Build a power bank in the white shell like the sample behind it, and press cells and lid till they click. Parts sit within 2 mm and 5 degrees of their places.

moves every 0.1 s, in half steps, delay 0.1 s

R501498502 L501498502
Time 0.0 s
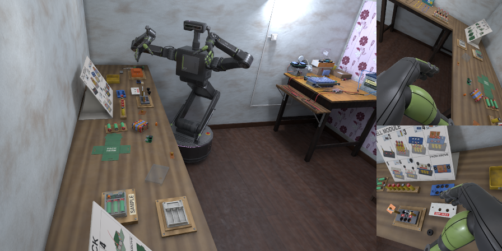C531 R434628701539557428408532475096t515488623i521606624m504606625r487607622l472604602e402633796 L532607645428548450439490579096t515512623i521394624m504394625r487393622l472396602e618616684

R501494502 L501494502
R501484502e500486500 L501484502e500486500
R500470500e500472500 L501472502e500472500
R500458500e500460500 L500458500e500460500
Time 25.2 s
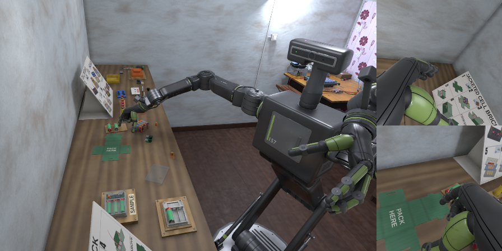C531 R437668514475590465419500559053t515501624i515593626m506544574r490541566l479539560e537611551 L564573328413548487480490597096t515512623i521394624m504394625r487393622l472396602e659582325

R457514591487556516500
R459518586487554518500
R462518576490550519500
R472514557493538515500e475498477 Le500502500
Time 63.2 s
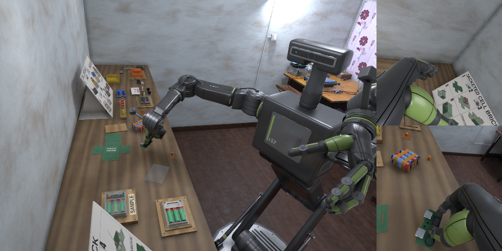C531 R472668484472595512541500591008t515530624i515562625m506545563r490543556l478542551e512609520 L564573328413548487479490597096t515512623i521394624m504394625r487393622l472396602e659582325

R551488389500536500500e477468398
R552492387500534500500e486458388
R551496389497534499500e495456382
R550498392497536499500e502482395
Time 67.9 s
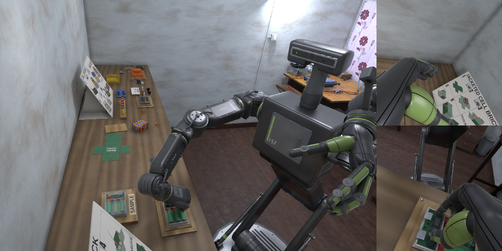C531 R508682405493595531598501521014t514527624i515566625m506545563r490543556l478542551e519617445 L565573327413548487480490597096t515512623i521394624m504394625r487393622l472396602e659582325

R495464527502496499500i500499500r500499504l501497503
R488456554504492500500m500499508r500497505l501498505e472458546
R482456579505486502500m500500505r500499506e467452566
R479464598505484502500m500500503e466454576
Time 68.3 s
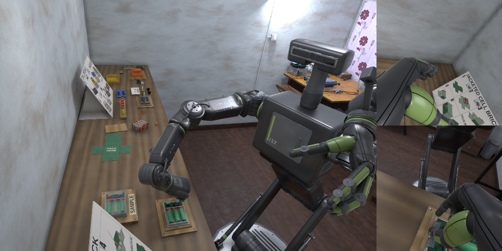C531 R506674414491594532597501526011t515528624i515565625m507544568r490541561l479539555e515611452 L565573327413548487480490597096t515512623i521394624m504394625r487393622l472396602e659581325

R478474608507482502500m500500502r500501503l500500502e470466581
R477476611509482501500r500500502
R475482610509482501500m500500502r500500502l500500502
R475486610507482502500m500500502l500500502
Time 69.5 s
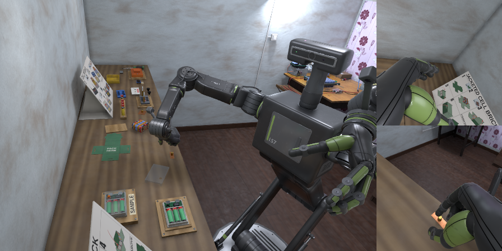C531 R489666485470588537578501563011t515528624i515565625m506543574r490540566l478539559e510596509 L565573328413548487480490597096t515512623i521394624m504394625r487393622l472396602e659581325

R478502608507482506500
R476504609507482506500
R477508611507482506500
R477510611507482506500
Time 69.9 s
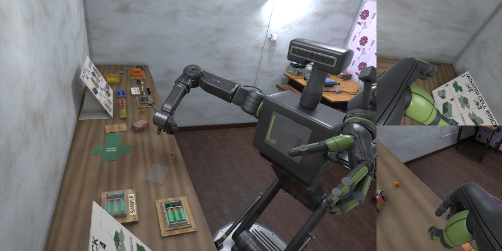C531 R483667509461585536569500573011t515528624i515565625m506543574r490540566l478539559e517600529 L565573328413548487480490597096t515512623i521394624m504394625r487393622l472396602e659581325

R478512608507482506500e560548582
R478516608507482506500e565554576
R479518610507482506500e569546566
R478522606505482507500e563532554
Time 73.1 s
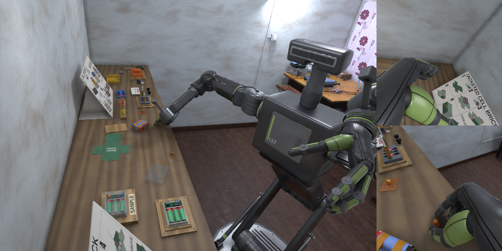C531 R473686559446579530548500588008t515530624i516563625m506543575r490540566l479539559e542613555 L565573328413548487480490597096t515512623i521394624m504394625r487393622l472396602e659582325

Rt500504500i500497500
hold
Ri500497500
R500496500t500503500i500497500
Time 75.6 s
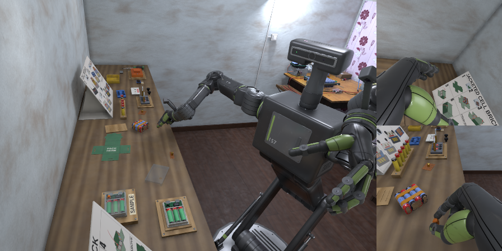C531 R479669524439579497495500600001t515535624i516558626m506544569r491541561l479540555e550614560 L565573328413548487480490597096t515512623i521394624m504394625r487393622l472396602e659582325

R519486391498452501500
R519490391498452501500
R520492392500452500500
R519492391500452500500
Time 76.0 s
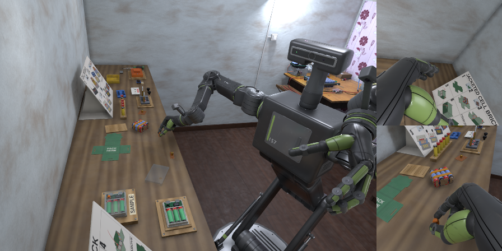C531 R483667499444579475460500592001t515535624i516558626m506544569r491541561l479540555e546613557 L565573328413548487480490597096t515512623i521394624m504394625r487393622l472396602e659582325

R519494391500452500500
R519498391500452500500
R519498391500452500500
R518500389500452500500
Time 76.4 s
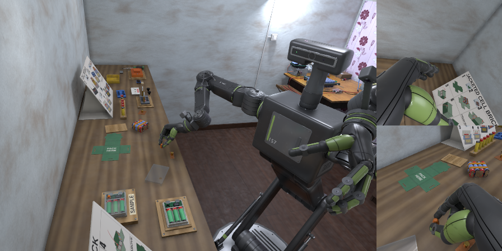C531 R488666474456579457430499571001t515535624i516558626m506544569r491541561l479540555e536612551 L565573328413548487480490597096t515512623i521394624m504394625r487393622l472396602e659582325

R517502389499452498500
R517504389499452498500e454494451 Le498500501
R517504389498452501500e455492446
R517506389498452501500e458496443
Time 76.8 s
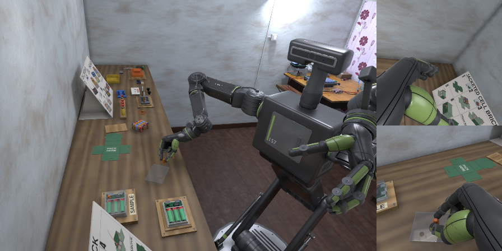C531 R492667449475579444409500541001t515535624i516558626m506544569r491541561l479540555e525612540 L565573328413548487479490597096t515512623i521394624m504394625r487393622l472396602e659582325

R517510391500452500500e458496439
R517514389500452500500
R515516392500452500500
R516520394500454500500
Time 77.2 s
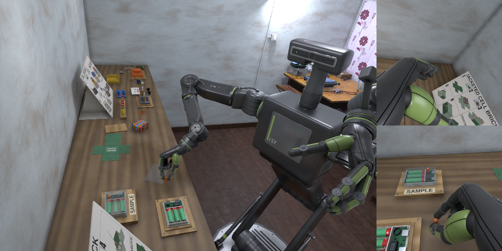C531 R497671421499579439400500501001t515535624i516558626m506544569r491541561l479540555e513611523 L565573328413548487479490597096t515512623i521394624m504394625r487393622l472396602e659582325

R515524403498458501500e471500428
R510520428498468501500e481500447
R506512457500480500500
R504506482500490500500
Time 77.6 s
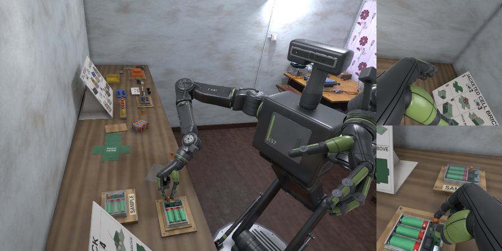C531 R500675405513579440403500477001t515535624i516558626m506544569r491541561l479540555e509611512 L564573327413548487479490597096t515512623i521394624m504394625r487393622l472396602e659582325

R502502495
R500500500
R498498501500500500500
hold
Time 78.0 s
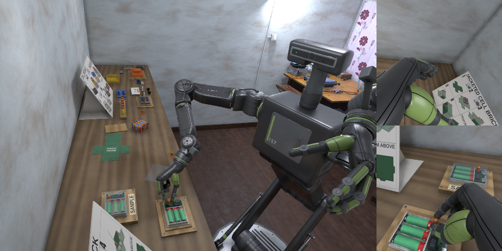C531 R500676404515579441403500474001t515535624i516558626m506544569r491541561l479540555e509612510 L565573328413548487480490597096t515512623i521394624m504394625r487393622l472396602e659582325

hold
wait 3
R501498504
hold
hold
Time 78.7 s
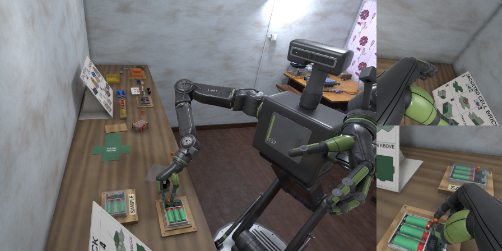C531 R500676404515579441403500475001t515535624i516558626m506544569r491541561l479540555e509611510 L565573328413548487480490597096t515512623i521394624m504394625r487393622l472396602e659582325

hold
R499510503497500499500
R497520503
R499518503498500501500
R501510502
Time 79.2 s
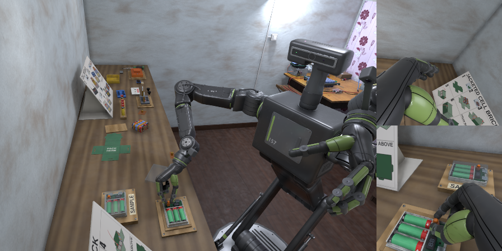C531 R500678404516578440403500474001t515535624i516558626m506544569r491541561l479540555e509613510 L565573328413548487480490597096t515512623i521394624m504394625r487393622l472396602e659582325

R503506501
R503504501
R501502502
R500502500
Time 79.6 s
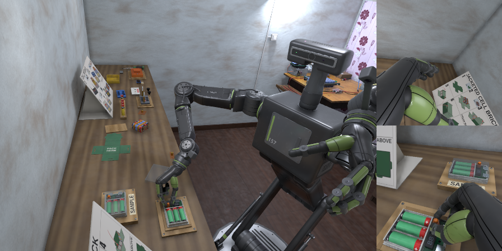C531 R500680404515578440403499474001t515535624i516558626m506544569r491541561l479540555e509615510 L565573328413548487480490597096t515512623i521394624m504394625r487393622l472396602e659582325

hold
hold
hold
hold
R501498502t501503499r500500499
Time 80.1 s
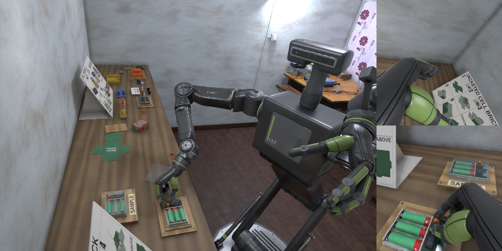C531 R499681404515578440403499474001t515535624i516558626m506544569r491541561l479540555e509615510 L565573328413548487480490597096t515512623i521394624m504394625r487393622l472396602e659582325

Rt500501500i500499500
R501500502t500499500i500501500r500500501
Rt500497500i500503500r500500501
R501498502t500496500i500505500
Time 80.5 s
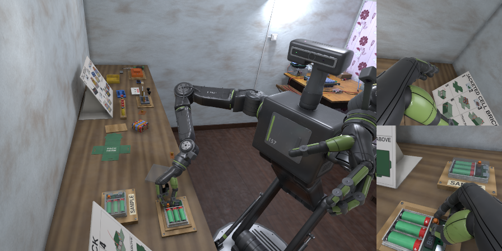C531 R499681404515578440403499474002t515534625i516559626m506544569r491541561l479540555e509615510 L565573328413548487480490597096t515512623i521394624m504394625r487393622l472396602e659582325

R501496502i499504500
R501492502m500500502r500500501l500500502
R503488501m500499503r500500502l500499502
R501482502t500495500i500505500m500499503l500499503
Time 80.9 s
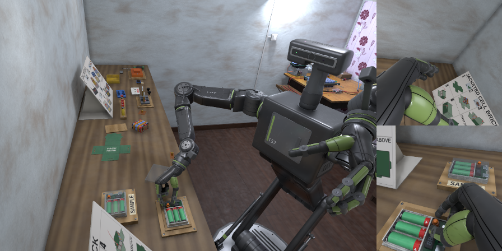C531 R499680404515578440403499474007t515531625i515563626m506544570r491541562l479540556e509615510 L565573328413548487480490597096t515512623i521394624m504394625r487393622l472396602e659582325

R499470509504502500500t500484500i500516500m500500502r499500502
R496462518510506503500t500473500i500527500m500500502r499500502l500500502
R494458530514512503500t500471500i500528500e503456508
R491456544520516503500m500500502r500500501e505452513
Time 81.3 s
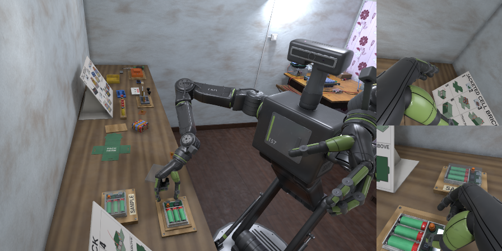C531 R498674407512581443403499478038t515511625i515584626m506543573r490541565l478539559e509611511 L565573328413548487480490597096t515512623i521394624m504394625r487393622l472396602e659582325

R486460554525518504500i500508499m500501501e507458514
R483472564529518502500
R481478569529520502500
R481488571530520502500
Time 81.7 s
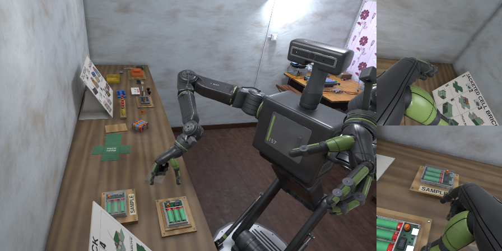C531 R495667420504591458400500491059t515496625i515597625m506544574r490541565l478539559e511602515 L565573328413548487480490597096t515512623i521394624m504394625r487393622l472396602e659582325

R481496571530520500500
R479502570530520500500
R478510568530520500500
R479518565529518498500e501488497
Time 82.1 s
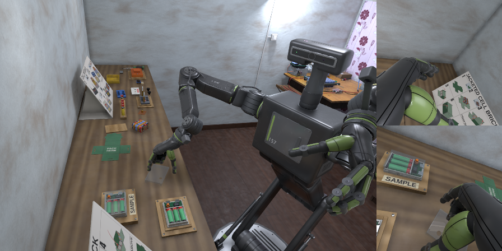C531 R490667436499598479400500506059t515496625i515597625m506544574r490541565l478539559e512599518 L565573328413548487480490597096t515512623i521394624m504394625r487393622l472396602e659582325

R483522558525516497500e500492494
R487522545520516497500
R492520531516512498500
R495512517510506498500
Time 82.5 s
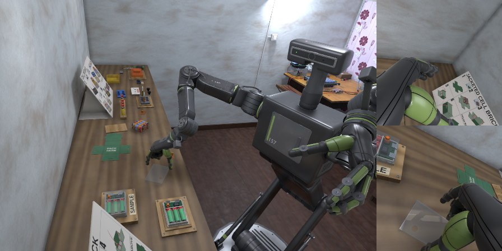C531 R486672448500600496402501519059t515496625i515597625m506544574r490541565l478539559e513598518 L565573328413548487480490597096t515512623i521394624m504394625r487393622l472396602e659582325

R499506509
hold
R503498501501500502500
hold
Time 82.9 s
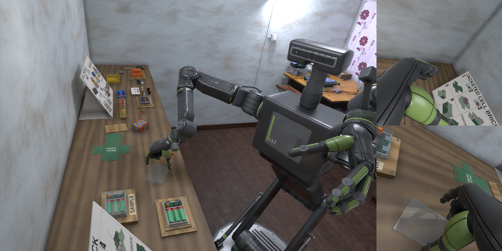C531 R486674450500600500402500520059t515496625i515597625m506544574r490541565l478539559e512598517 L565573328413548487480490597096t515512623i521394624m504394625r487393622l472396602e659582325

hold
R501498502
R501502502
R501516502e497516499
R498530501e495528498
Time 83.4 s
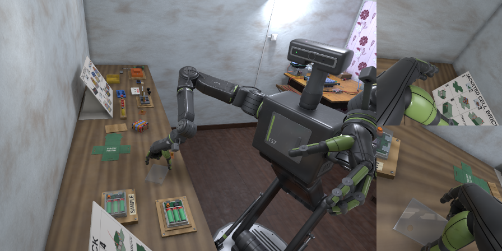C531 R486675450500600500402500520059t515496625i515597625m506544574r490541565l478539559e512599517 L565573328413548487480490597096t515512623i521394624m504394625r487393622l472396602e659582325

R499544503500502500500e493530494
R499548503
R500536500
R500520500t500504500i500495500
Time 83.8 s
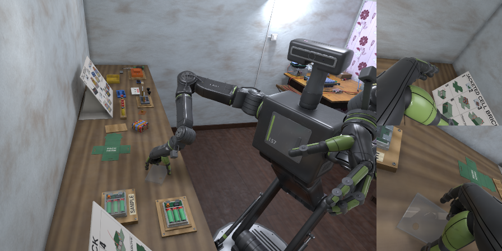C531 R485683450500600500402500521059t515496625i515597625m506544574r490541566l478539559e511604515 L564573328413548487480490597096t515512623i521394624m504394625r487393622l472396602e659582325

R501508502
R503502501i500495500
Rt500503500i500495500
Rt500503500i500495500
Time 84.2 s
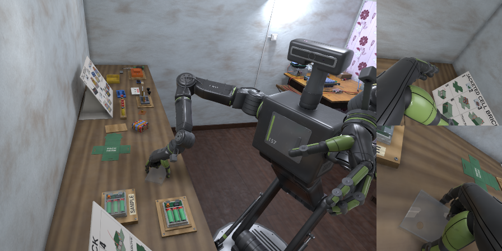C531 R485686450500600500402500521053t515500625i515592625m506544574r490541566l478539559e510605514 L565573328413548487480490597096t515512623i521394624m504394625r487393622l472396602e659582325

Rt500503500i500495500
Rt500506501i500493501m500500499
Rt500514501i501486501m500500497r500500497l501500498
Rt500521500i501480499
Rm500500497r500500497l501500497
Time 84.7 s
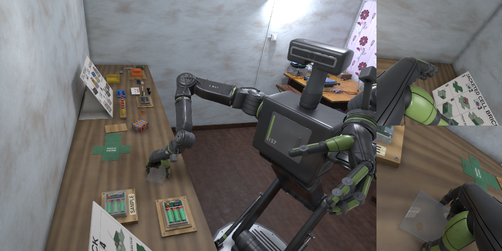C531 R485686450500600500402500521049t515501625i515588626m506544572r490541564l479539558e510605514 L565573328413548487480490597096t515512623i521394624m504394625r487393622l472396602e659582325

R501492502t501520500m500500497r500500497
R501484502500502500500m500500497l501500498
R503470497500510500500m500500497r500500497l500500498
R505460492500522500500
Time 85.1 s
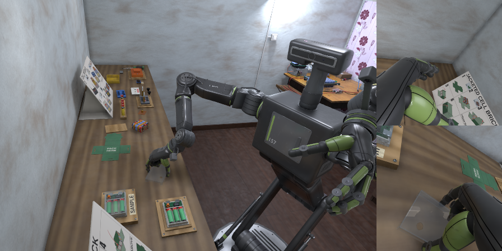C531 R485684450500600500403500523049t515502625i515588626m506544569r490540561l479539556e510605515 L564573328413548487480490597096t515512623i521394624m504394625r487393622l472396602e659582325

R507456485500538500500m500500497r500501497l500500498
R509458479500550500500
R513460472500556500500m500500497r500501498l500501498
R517464466500560500500
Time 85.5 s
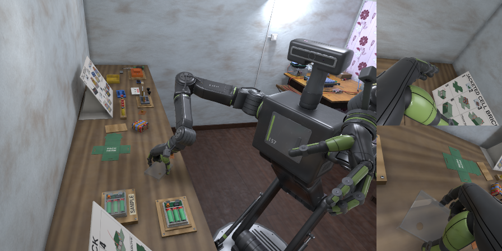C531 R487674445500600500417500556049t515502625i515588625m506544565r490541558l479540553e508601503 L565573328413548487480490597096t515512623i521394624m504394625r487393622l472396602e659582325

R518468463500560500500e492488420
R520474463500558500500t500520500i502481499m500501498r500501499l500501499e499470417
R520478461500560500500e506460412
R519480459500560500500e511464415
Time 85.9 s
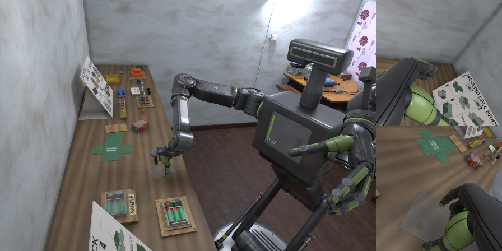C531 R491669438500600500446500584049t515502625i515588626m506545563r490542557l478541552e507598490 L565573328413548487479490597096t515512623i521394624m504394625r487393622l472396602e659582325

R520482456500560500500e513478425
R520486456499560498500e511498432
R520492456499560498500e513502438
R521496458500558500500e516502439
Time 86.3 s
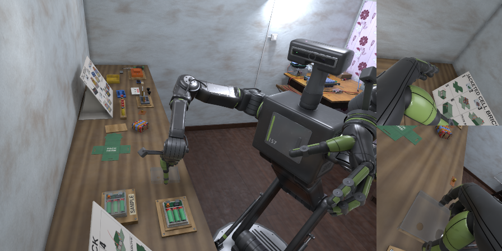C531 R495666427500600500489500599049t515502625i516588626m506545562r490542556l478541552e509593473 L565573327413548487479490597096t515512623i521394624m504394625r487393622l472396602e659582325

R522496456498558501500e514510446
R522498456498560501500e510524453
R520502456500560500500e512528457
R521506458500560500500e513526459
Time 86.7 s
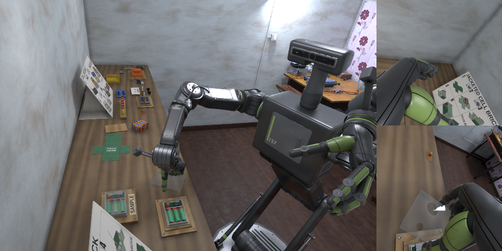C531 R499666417500600500534500594049t515502625i516588626m506545562r490542556l478541551e512596461 L565573327413548487480490597096t515512623i521394624m504394625r487393622l472396602e659582325

R521508458498560501500
R521510458498558501500
R520512461498558501500
R518516461498560501500t502520500r499501499l500501499
